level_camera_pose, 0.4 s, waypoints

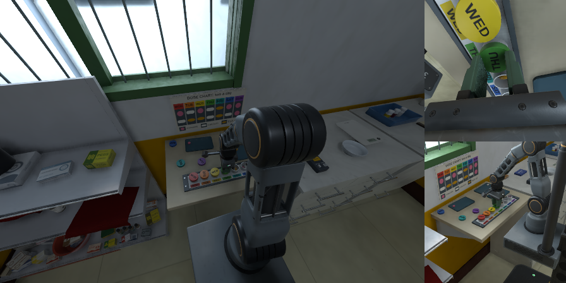R 66 598 394, 0 100 0, -12 0 99, 28. Base. Camera 648, 0 72 69, 100 0 0
R517649349500600500488500599028 B500500500

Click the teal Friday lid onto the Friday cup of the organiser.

R481646357500600500487500599055
